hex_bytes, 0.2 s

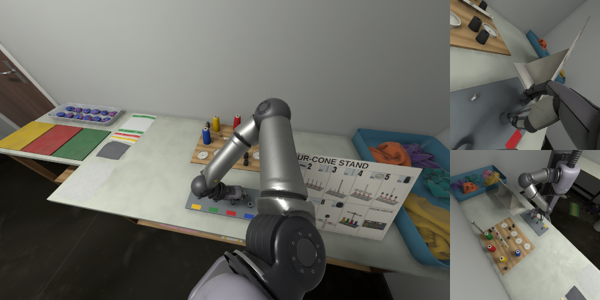R 41 598 262, 13 99 2, 98 -13 17, 34, tips 13 17 104, 20 63 105, 5 64 105, -8 34 54. Base. Head -45 49. Camera 655, 0 75 66, 100 0 0

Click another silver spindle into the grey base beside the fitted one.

7F97D17DC8CD809803A4E8008008008007DC8018007DE802800800800800800800800800
